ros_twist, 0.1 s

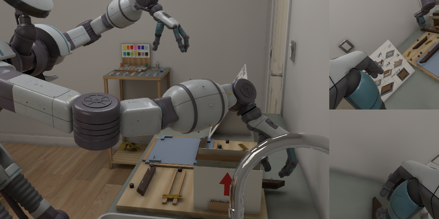R 986 -101 80, 2 -1 -100, 92 -38 2, 28, tips 22 35 152, 30 83 155, 6 83 154. L 553 475 371, 0 0 -100, -97 25 0, 119, tips 21 14 152, 30 -130 154, 6 -130 154. Base. Camera 855 -1153 574, -19 94 -29, 98 19 -2

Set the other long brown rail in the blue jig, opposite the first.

right_twist: {linear: {x: -0.011, y: -0.003, z: 0.002}, angular: {x: -0.01, y: -0.03, z: -0.71}}
right_gripper: {position: 0.032}
right_thumb: {thumb_x: 0.000, thumb_y: 0.000, thumb_z: 0.000}
right_index: {index_x: 0.000, index_y: 0.000, index_z: 0.000}
right_middle: {middle_x: 0.000, middle_y: 0.000, middle_z: 0.000}
left_twist: {linear: {x: 0.000, y: 0.000, z: 0.000}, angular: {x: 0.00, y: 0.00, z: 0.00}}
left_gripper: {position: 0.119}
left_thumb: {thumb_x: 0.000, thumb_y: 0.000, thumb_z: 0.000}
left_index: {index_x: 0.000, index_y: 0.000, index_z: 0.000}
left_middle: {middle_x: 0.000, middle_y: 0.000, middle_z: 0.000}
cmd_vel: {linear: {x: 0.000, y: 0.000}, angular: {z: 0.00}}
